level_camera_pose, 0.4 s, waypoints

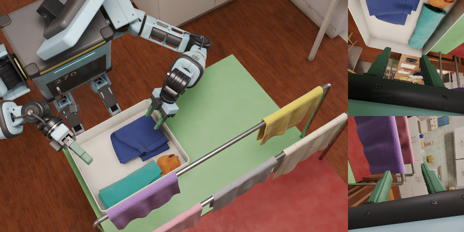R -304 1078 459, 72 36 -60, 22 -93 -30, 56. L -139 1325 722, -49 82 -30, 52 0 -85, 56. Base. Camera 2372, -4 87 49, 100 4 0
R424769365572536440522407470056 L465831431451582470552500415056 B500500500

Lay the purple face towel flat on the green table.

R416777367555557439530419451056
